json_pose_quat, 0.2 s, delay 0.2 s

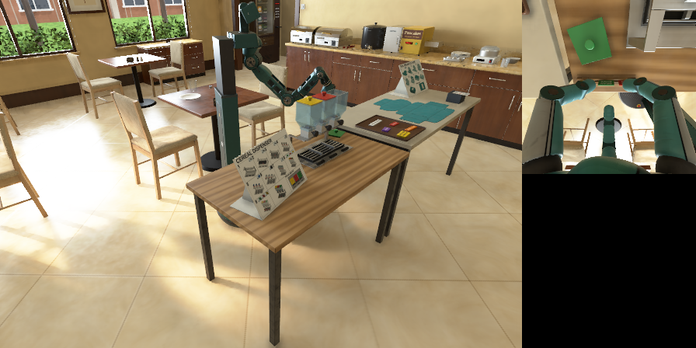R 515 -253 939, 0 0 -100, -99 10 0, 48, tips 0 -32 152, 28 16 152, -28 16 152. Base. Camera -547 -2029 1613, 27 82 -51, 95 -32 -2
{"arm": {"position": [0.515, -0.253, 0.939], "rotation": [0.001, -0.670, 0.742, 0.001], "gripper": 0.048, "thumb": [0.000, -0.032, 0.152], "index": [0.028, 0.016, 0.152], "middle": [-0.028, 0.016, 0.152]}, "base": [0.000, 0.000, 0.000]}

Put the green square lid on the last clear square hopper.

{"arm": {"position": [0.522, -0.256, 0.930], "gripper": 0.049}}
